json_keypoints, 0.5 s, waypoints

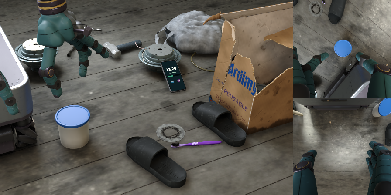R 550 43 411, 0 0 -100, 0 100 0, 202, tips 0 -119 232, 37 116 235, 0 116 235, -37 116 235. L 303 391 252, 17 8 -98, 58 -82 3, 109, tips 0 70 232, 37 -164 207, 0 -67 234, -37 -164 206. Camera 1500 34 1069, -71 38 -58, 46 89 2
{"right": {"points": [550.3, 42.9, 531.4, 550.1, -68.3, 411.7, 549.7, 153.4, 411.1], "thumb": [0.0, -119.0, 232.1], "index": [36.8, 116.3, 234.7], "middle": [0.0, 116.3, 234.7], "ring": [-36.8, 116.3, 234.7]}, "left": {"points": [283.3, 380.8, 370.4, 340.3, 338.1, 254.2, 266.0, 443.7, 250.7], "thumb": [0.0, 70.2, 231.7], "index": [36.8, -163.9, 206.7], "middle": [0.0, -67.3, 234.3], "ring": [-36.8, -164.0, 206.3]}}

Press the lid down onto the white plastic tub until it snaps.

{"right": {"points": [550.2, 43.0, 531.5, 550.1, -68.1, 411.7, 549.7, 153.6, 411.3]}, "left": {"points": [284.5, 380.7, 383.7, 341.6, 337.3, 267.5, 266.6, 443.8, 263.9], "thumb": [0.0, 71.0, 231.7], "index": [36.9, -163.8, 206.8], "middle": [0.0, -67.7, 234.3], "ring": [-36.9, -163.7, 206.8]}}
